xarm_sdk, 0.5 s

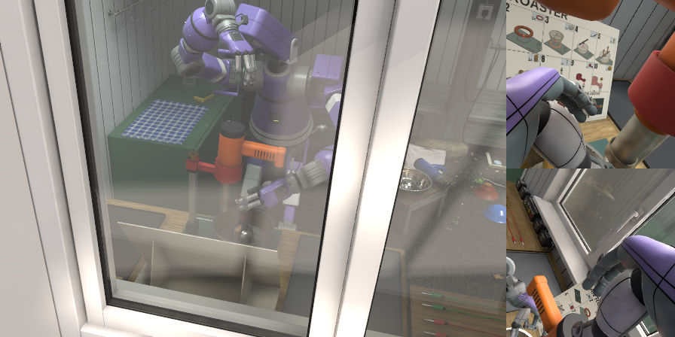R 576 -18 541, 19 10 -98, 71 67 21, 40, tips 15 19 125, 24 74 126, 6 74 125, -10 40 66. L 664 23 198, -21 -83 -51, -97 25 0, 59, tips 16 -9 125, 24 -84 126, 6 -83 125, -10 -40 63. Base. Camera 1942 296 1087, -84 -17 -51, -22 97 5
right.set_servo_cartesian([576.4, -18.0, 540.8, 167.8, 3.2, 132.7])
right.set_gripper_position(352)
right.move_thumb(15.0, 19.4, 124.6)
right.move_index(23.7, 74.1, 125.8)
right.move_middle(6.3, 74.2, 125.2)
right.move_ring(-10.0, 40.2, 66.1)
left.set_servo_cartesian([663.7, 22.7, 198.2, 179.6, -59.0, -103.9])
left.set_gripper_position(525)
left.move_thumb(16.2, -9.2, 124.7)
left.move_index(23.8, -83.5, 125.5)
left.move_middle(6.3, -83.4, 125.3)
left.move_ring(-10.0, -40.3, 62.8)
base.move(0.0, 0.0, 0.0)

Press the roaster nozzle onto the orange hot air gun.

right.set_servo_cartesian([575.9, -18.2, 541.3, 167.7, 3.2, 132.6])
right.set_gripper_position(357)
right.move_thumb(15.2, 19.4, 124.6)
right.move_index(23.6, 74.0, 125.8)
right.move_middle(6.4, 74.3, 125.1)
right.move_ring(-10.0, 40.5, 65.4)
left.set_servo_cartesian([672.0, 128.2, 220.3, 179.6, -59.0, -103.9])
left.set_gripper_position(536)
left.move_thumb(16.0, -8.9, 124.7)
left.move_index(23.7, -83.6, 125.5)
left.move_middle(6.5, -83.8, 125.3)
left.move_ring(-9.9, -40.1, 66.1)
